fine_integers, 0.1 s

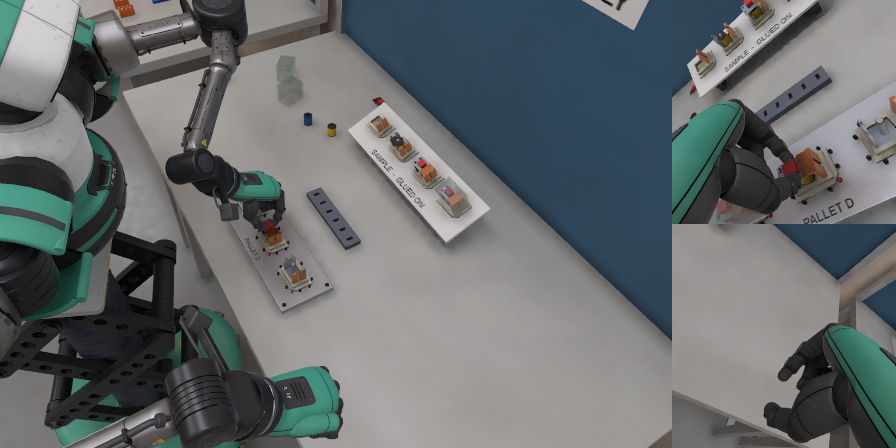R 378 -410 182, 0 0 -100, 96 26 0, 14, tips 15 26 124, 15 67 126, 7 44 74, -10 40 66, -21 39 59. L 364 10 66, 5 -1 -100, -94 -35 -5, 3, tips 15 -33 124, 16 -58 125, 7 -45 62, -10 -43 56, -22 -42 51. Base. Camera 361 -641 846, 13 62 -77, 98 -18 2
37802,-40986,18211,-19070,-24952,-38,1412,1531,2636,12406,1491,6731,12561,656,4364,7435,-986,3992,6602,-2096,3902,5942,36444,959,6567,-25609,17775,-766,314,1498,-3324,12353,1605,-5765,12535,666,-4511,6242,-1023,-4274,5613,-2198,-4181,5082,0,0,0

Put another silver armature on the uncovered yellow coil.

37802,-40987,18213,-19071,-24952,-37,1360,1548,2619,12409,1475,6699,12554,568,4354,7375,-999,4045,6545,-2063,3904,5947,36433,955,6523,-25617,17772,-760,570,1506,-3178,12353,1599,-5845,12525,663,-4513,6233,-1055,-4235,5603,-2158,-4182,5068,-1,-1,0
